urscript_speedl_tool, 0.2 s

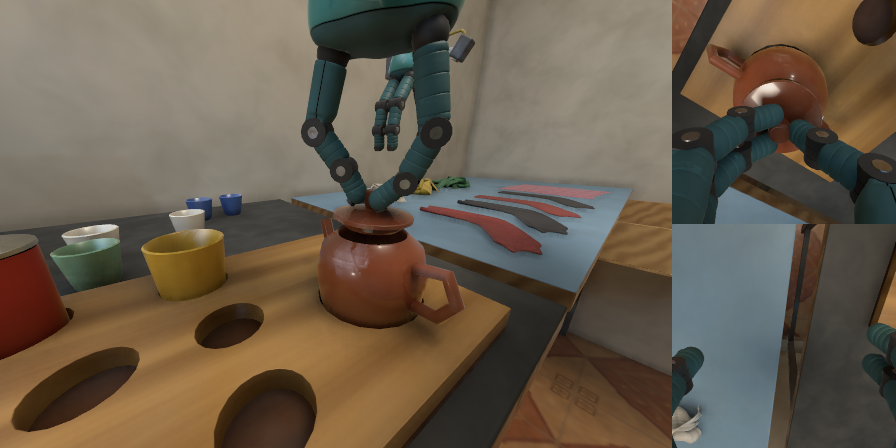R 120 -21 408, -1 100 0, -69 0 -73, 112, tips 0 -65 145, 12 64 147, -12 63 147. L 27 23 175, 1 100 8, -95 -2 32, 4, tips 0 11 145, 12 -9 146, -12 -11 146. Base. Head -35 17. Camera 942, 0 29 96, 100 0 0

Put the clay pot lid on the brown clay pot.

speedl(in_tool([0.000, 0.000, 0.000, 0.00, 0.00, 0.00]), a=5) # right
rq_move(28) # right
set_thumb([0.000, 0.000, 0.000]) # right
set_index([0.000, 0.000, 0.000]) # right
set_middle([0.000, 0.000, 0.000]) # right
speedl(in_tool([0.006, -0.002, 0.018, 0.00, 0.00, 0.00]), a=5) # left
rq_move(255) # left
set_thumb([0.000, 0.000, 0.000]) # left
set_index([0.000, 0.000, 0.000]) # left
set_middle([0.000, 0.000, 0.000]) # left
set_base([0.000, 0.000, 0.00])
set_head([0.00, 0.00])
